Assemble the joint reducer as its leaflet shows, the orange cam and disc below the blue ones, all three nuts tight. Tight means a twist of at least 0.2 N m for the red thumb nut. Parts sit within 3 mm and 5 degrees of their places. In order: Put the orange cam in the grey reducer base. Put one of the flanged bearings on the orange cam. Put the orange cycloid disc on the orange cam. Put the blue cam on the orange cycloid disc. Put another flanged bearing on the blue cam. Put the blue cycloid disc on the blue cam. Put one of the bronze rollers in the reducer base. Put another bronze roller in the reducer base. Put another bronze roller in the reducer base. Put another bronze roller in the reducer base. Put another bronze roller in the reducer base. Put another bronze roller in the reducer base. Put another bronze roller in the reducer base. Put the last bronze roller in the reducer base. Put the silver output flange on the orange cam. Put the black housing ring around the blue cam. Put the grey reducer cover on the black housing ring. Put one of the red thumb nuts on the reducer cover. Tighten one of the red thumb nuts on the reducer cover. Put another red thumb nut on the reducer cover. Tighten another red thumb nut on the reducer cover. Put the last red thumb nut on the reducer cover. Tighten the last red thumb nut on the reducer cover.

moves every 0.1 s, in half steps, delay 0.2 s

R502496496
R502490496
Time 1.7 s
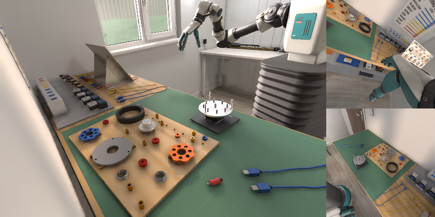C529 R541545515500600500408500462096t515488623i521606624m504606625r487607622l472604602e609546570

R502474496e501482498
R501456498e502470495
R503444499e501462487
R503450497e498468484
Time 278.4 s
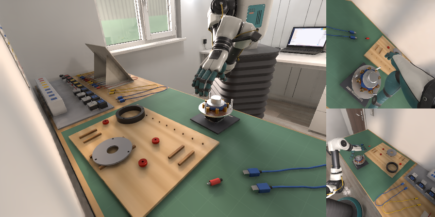C529 R541565398500600500436500423096t515466608i521627609m504628610r488628607l470623586e569569475

R400498523500482500500t500504503i500498502m500498502
R396500525500480500500t500506504i500496502m500497501
R396504525498480500500t500499499i500500501m500499500
R396508525498480500500i500501499m500501499
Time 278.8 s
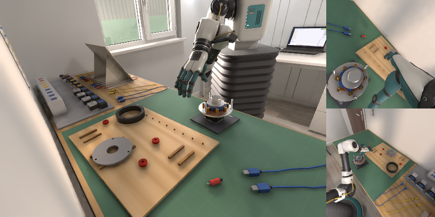C529 R521566402499600501446500416096t515469611i521625610m504626611r488628607l470623586e539565487

R396514525498480498500m500502500
R396518525500480498500
R396522525500480500500i500501500
R398522523498480500500
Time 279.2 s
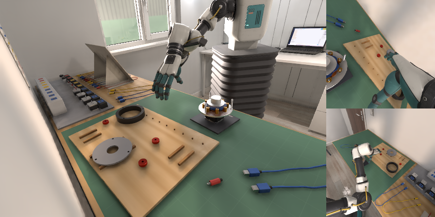C529 R499569407500600501460501409096t515467609i521626609m504627611r488628607l470623586e513547505

R398524521498482500500
R400522521498482500500
R408522519498484500500
R418520519498486500500
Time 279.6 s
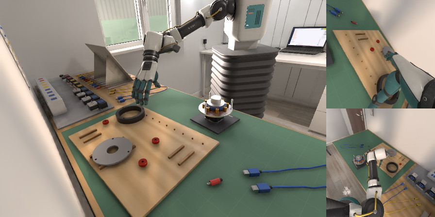C529 R481574410500600501471501404096t515467609i521627610m504627611r488628607l470623586e503531512

R432518515498488500500
R448512513500488502500
R462510512500490502500
R474504508
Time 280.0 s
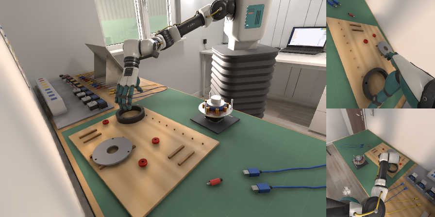C529 R463579414501600500482500402096t515467609i521627610m504627611r488628607l470623586e504532509

R488502506500498500500
hold
hold
hold
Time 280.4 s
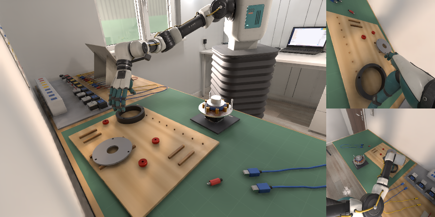C529 R459580415501600500485500401096t515467609i521627610m504627611r488628607l470623586e505533506

hold
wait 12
R504514502
R504534502
R504542500
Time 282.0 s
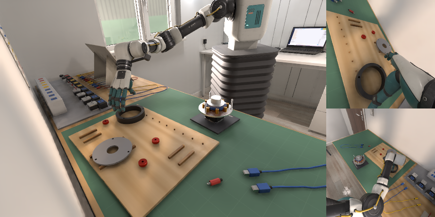C529 R459581415500600500485500401096t515467609i521627610m504627611r488628607l470623586e505533506

R502538500
R504530502
R504526502
R504520502
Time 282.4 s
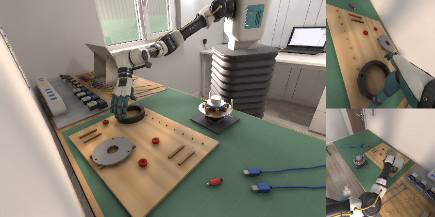C529 R459590414500600500485500401096t515467609i521627610m504627611r488628607l470623586e508538504

R502514502
R502506502
hold
hold
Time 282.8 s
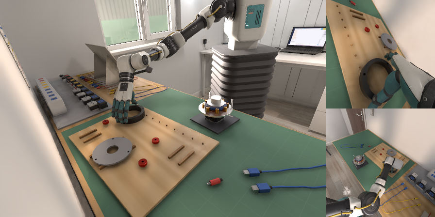C529 R459594414500600500485500401096t515467609i521627610m504627611r488628607l470623586e509540503

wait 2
Rt500502503i500494504m500495504r500496504l502495505
Rt500504504
Rt500504504i500495504m500495504r500495504l501496504
Rt500501501i500497503m500495504r500494504l501498503
Rt500498498i500497503m500495504r500495504l500498503
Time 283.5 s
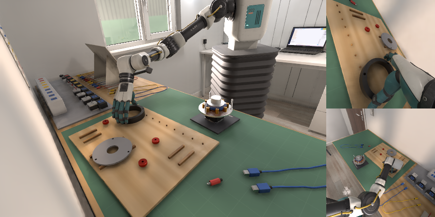C529 R459594414500600500485500401096t515468611i521622613m504623614r488624610l471619590e509540503

Ri500495504m500495504r500495504l500496503
Ri500494504m500495504r500495503l500495504
Ri500494504m500494503r500494504l500496503
Ri500494504m500494504r500495503l500496504
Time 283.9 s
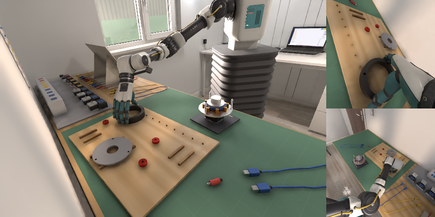C529 R459594414500600500485500401096t515467610i521618617m504617619r488618615l472615594e509540503

R504496504i500499500m500494503r500496503l500494505
Rt500501501i500498501m500499500r500494503l500493505
Rt500507504i500494502m500498499r500495503
Rt500515508i500489504m500495500
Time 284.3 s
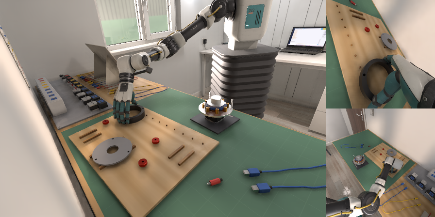C529 R459594414500600500485500401096t515467610i521614619m504612623r488611619l472607600e509540503

Rt500518510i500486505m500493501
Rt500513506i499490504r500496501
Rt498507502i499486505m500490502r500492502
R504496500t496506502i499483506
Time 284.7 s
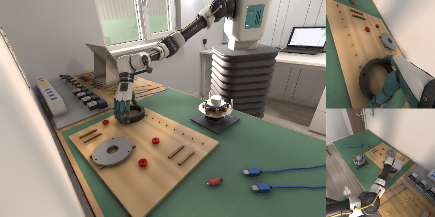C529 R459593415500600501485501401096t517475617i521615619m504613622r487610621l472605602e509540503

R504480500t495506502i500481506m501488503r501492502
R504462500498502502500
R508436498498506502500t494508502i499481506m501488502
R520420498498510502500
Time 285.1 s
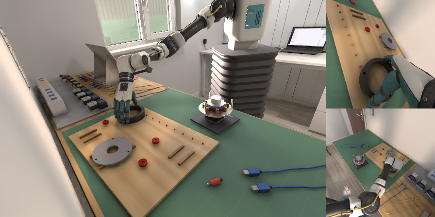C529 R459592415501600501485501401096t518475617i521614620m504613622r487609621l472605602e508539504

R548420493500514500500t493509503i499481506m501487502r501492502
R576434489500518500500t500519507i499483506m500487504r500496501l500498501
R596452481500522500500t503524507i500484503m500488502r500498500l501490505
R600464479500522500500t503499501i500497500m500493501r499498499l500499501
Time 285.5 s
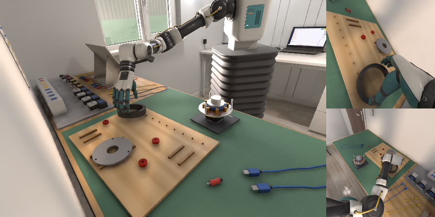C529 R468577413499600500475500403096t512485620i521596626m504601624r488602622l472605602e503531511

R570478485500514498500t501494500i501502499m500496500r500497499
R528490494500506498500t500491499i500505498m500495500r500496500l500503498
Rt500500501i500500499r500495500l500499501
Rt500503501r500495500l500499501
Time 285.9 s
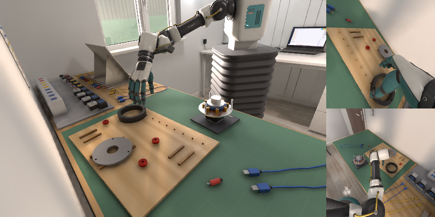C529 R481572410499600500465500406089t515489623i521593626m504594626r487600621l472603603e504533512

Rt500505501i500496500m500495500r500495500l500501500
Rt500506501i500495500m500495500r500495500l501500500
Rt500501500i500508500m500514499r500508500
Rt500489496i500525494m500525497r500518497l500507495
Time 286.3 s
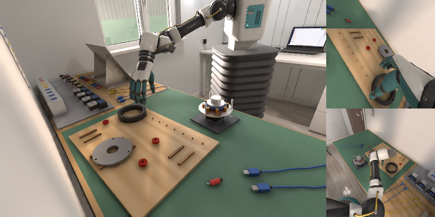C529 R481572410500600500465500406081t515492624i521590625m504587626r488594622l472602604e504533512

Rt500479492i500535486m500537487r500528490l499517486
Rt502475486i500524487m500525488r500526486
Ri500515490
Rt499491492i500506495m500507495
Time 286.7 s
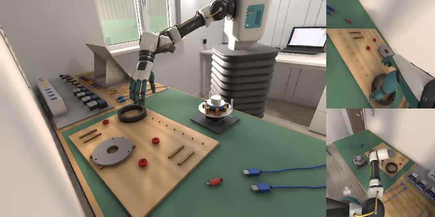C529 R481572410500600500465500406096t515480620i521617617m504617619r488615616l472611597e504533512

hold
Rl499504496
hold
Rt500500499l499504496
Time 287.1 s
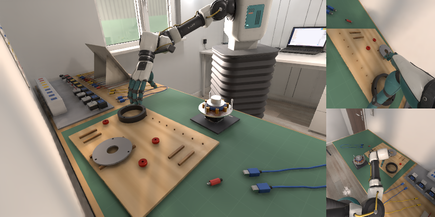C529 R481572410500600500465500406096t515467610i521626610m504627611r487628607l472617592e504533512

Rl499504496
Rl499504496
hold
hold
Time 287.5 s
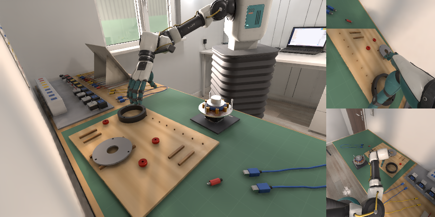C529 R481572410500600500465500406096t515466609i521626610m504628611r487628607l471621588e504533512

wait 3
R482504508500498500500
R458514516500496500500
R442520521500494500500
R438524521500494500500
